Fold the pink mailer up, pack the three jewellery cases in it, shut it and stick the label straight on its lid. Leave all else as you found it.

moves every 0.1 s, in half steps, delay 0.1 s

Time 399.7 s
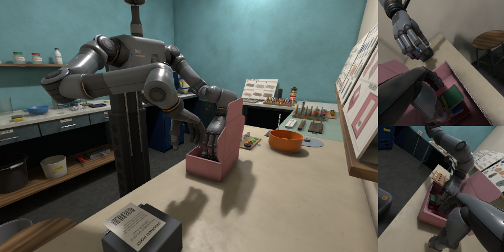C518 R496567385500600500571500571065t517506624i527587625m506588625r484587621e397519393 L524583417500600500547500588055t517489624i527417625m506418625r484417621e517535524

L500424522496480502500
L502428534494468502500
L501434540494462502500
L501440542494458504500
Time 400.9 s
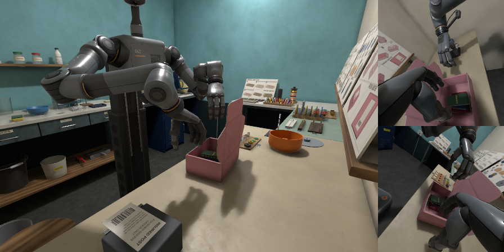C518 R496567386500600500571500571065t517506624i527587625m506588625r484587621e397519393 L524552432500600491500509600055t516489624i527417625m506418625r484417621e516540542

R515510521500482500500t500508500i499491500m500492500r501492500 L479466515490488495500t500493500i499508500m500505500r500505500
R527520536500466500500t500512500i499488500m500488500r501488500 L466438524484476493500t500491500i500505500m500505500
R529532536500466500500t500511500i499488500m500488500r501488500 L479432517482468493500t500496500i500505500m500505500r500505500
R524542528500474500500t500510500i499488500m500488500r501488500 L502438502482462493500t500496500i500504500m500505500r500505500
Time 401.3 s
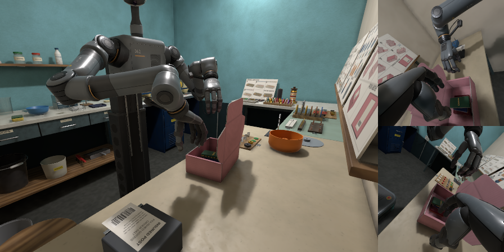C518 R499569390500600500561500580052t517512624i527580625m506581625r484580621e403521393 L520545434504599485491515598045t516484624i526423625m506422625r485421621e514542545

R513548515500486500500t500509500i500495500m500494500r500495500 L517448487486458495500t501494498i500506499m500503499
R504544504t500502500i500495500m500495500r500496500 L526456476488458497500t500499500i500502500m500502500
R498536500t500503500i500498500r500498500 L534462470490458495500t500500499
R498526498 L538466467492456495500t500502500i500499500
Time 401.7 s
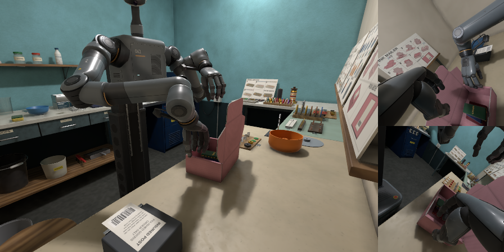C518 R503579394500600500550500586031t517523624i526570625m506570625r485570621e410524395 L524533432514596476463527589035t517478623i526428624m506426624r485426621e512544539

R500522500t501510498i500495499m500497499 L545472463494456498500
R502520500t500502500i500499500m500499500r500499500 L549476459494456500500
R500518498i500501500 L551478458496456500500
Rm500501501 L551486456496458498500e516462441
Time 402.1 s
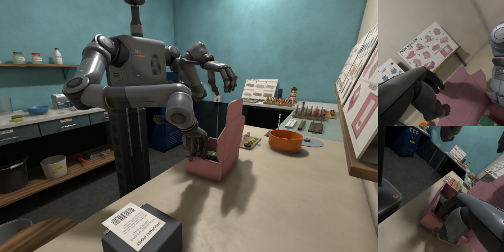C518 R503583394501600501550499586022t517528623i525567624m506567624r486568621e410525397 L533526424523595477436532570037t517480623i526427625m506427625r485426621e512540525

L543508461496464498500e525462466
L534530472498474498500e521472485
R498498502r500501500 L521542487498486500500e508492501
L508548499
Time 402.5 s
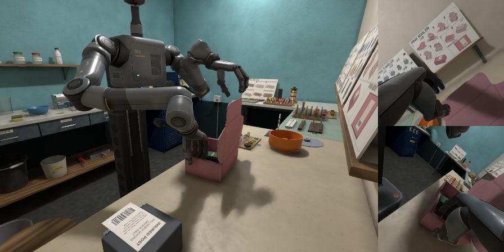C518 R503585393500600500550500586026t517525624i525568624m506568625r486568621e410526397 L543527416529594483420534549037t517480623i526427624m506427625r485426621e515533516

L500552500
Rr500499500 L498548500
Rr500499500 L500530500
hold
